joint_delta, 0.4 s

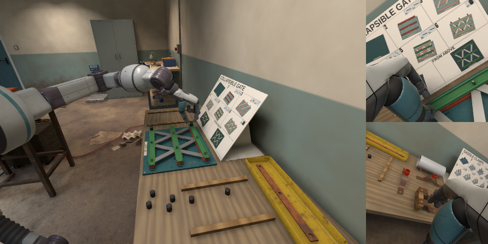R joints 139 58 -76 130 75 -93 71, 629 -170 172, 0 0 -100, 100 0 0, 119, tips 21 -14 152, 30 130 154, 6 130 155. L joints -27 96 70 108 65 -65 48, 730 567 68, 8 2 -100, -94 -33 -8, 7, tips 22 -39 153, 23 -78 155, 9 -55 80. Torso joints 270. Camera 826 -196 424, -16 89 -43, 99 17 -2

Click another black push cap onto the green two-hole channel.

R499500499501499501500500 L467562534582467437636506t500504500i500497500m500502508
